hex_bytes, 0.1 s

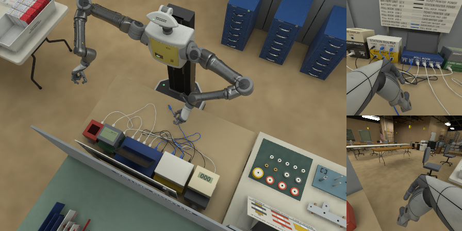R -745 1616 1032, 2 85 -53, -100 0 -5, 10, tips 17 32 122, 18 70 123, 7 47 80, -11 43 71. L -82 1740 794, -63 77 6, 9 -1 100, 12, tips 16 -31 122, 18 -71 124, 7 -47 80, -11 -44 71. Base. Camera 1838, -5 90 43, 100 5 0

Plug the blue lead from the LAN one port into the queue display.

800800800800800800E7D80080080080080080080080080080080080080888E86A70F7FB920E1A800800800800800800800800800800800800800800800
